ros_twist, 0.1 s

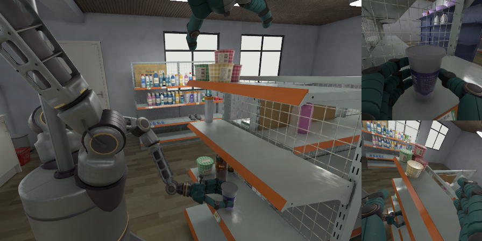R 290 -530 961, 94 12 -31, 23 -91 33, 202, tips 0 -119 232, 37 116 235, 0 116 235, -37 116 235. L 559 -512 87, 34 -93 -10, -94 -34 0, 72, tips 0 59 232, 37 -43 235, 0 -41 235, -37 -39 235. Camera -308 -685 824, 84 47 -28, 48 -88 -3

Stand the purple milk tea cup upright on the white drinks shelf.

right_twist: {linear: {x: 0.000, y: 0.000, z: 0.000}, angular: {x: 0.00, y: 0.00, z: 0.00}}
right_gripper: {position: 0.202}
right_thumb: {thumb_x: 0.000, thumb_y: 0.000, thumb_z: 0.000}
right_index: {index_x: 0.000, index_y: 0.000, index_z: 0.000}
right_middle: {middle_x: 0.000, middle_y: 0.000, middle_z: 0.000}
right_ring: {ring_x: 0.000, ring_y: 0.000, ring_z: 0.000}
left_twist: {linear: {x: 0.004, y: 0.001, z: -0.020}, angular: {x: 0.00, y: 0.00, z: 0.00}}
left_gripper: {position: 0.057}
left_thumb: {thumb_x: 0.000, thumb_y: 0.000, thumb_z: 0.000}
left_index: {index_x: 0.000, index_y: 0.000, index_z: 0.000}
left_middle: {middle_x: 0.000, middle_y: 0.000, middle_z: 0.000}
left_ring: {ring_x: 0.000, ring_y: 0.000, ring_z: 0.000}
